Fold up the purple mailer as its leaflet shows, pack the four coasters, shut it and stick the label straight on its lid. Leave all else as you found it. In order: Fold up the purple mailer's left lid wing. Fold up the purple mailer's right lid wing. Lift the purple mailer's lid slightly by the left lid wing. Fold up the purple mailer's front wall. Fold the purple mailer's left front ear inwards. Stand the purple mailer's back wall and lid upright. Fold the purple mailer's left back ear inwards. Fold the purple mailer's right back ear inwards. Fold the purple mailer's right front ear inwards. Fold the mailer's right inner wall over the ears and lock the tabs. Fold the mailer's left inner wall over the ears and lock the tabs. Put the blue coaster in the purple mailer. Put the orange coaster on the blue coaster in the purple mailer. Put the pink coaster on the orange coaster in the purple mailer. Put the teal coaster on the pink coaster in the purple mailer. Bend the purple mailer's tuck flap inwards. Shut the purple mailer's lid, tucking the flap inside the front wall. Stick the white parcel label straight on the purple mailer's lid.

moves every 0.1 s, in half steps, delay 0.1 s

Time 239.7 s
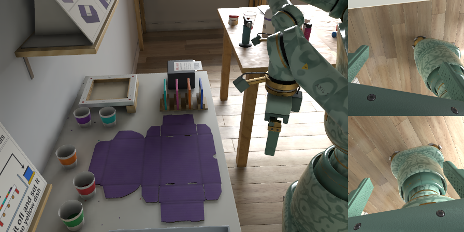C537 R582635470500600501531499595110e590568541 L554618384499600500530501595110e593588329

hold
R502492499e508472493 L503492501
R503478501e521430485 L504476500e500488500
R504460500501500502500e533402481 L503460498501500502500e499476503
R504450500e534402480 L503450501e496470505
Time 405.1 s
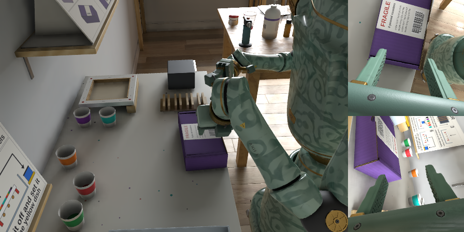C537 R528639469444509418486401499060e628645536 L522630405492585552600504509060e568627336

R495452559
R495442570
R495444563
R497464539
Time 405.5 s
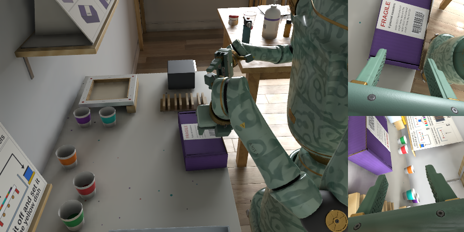C537 R527631479444509418486401499060e626640545 L522630405492585552600504509060e568627336

R498486513
hold
hold
hold
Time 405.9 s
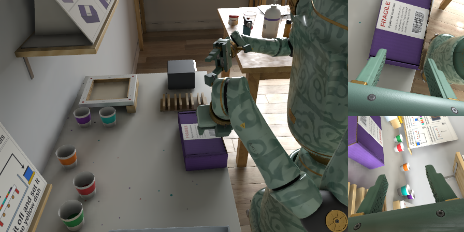C537 R527626484444509418486401499060e626637549 L522630405492585552600504509060e568627336

hold
hold
hold
hold
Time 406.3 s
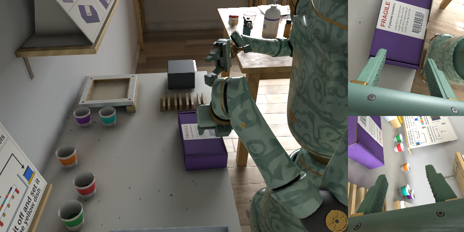C537 R527626484444509418486401499060e626637549 L522630405492585552600504509060e568627336

hold
hold
hold
hold
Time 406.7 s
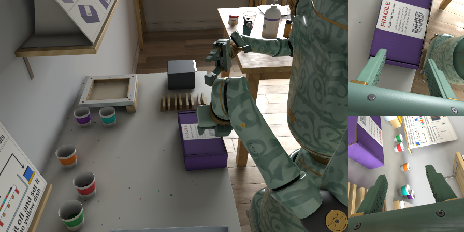C537 R527626484444509418486401499060e626637549 L522630405492585552600504509060e568627336

done
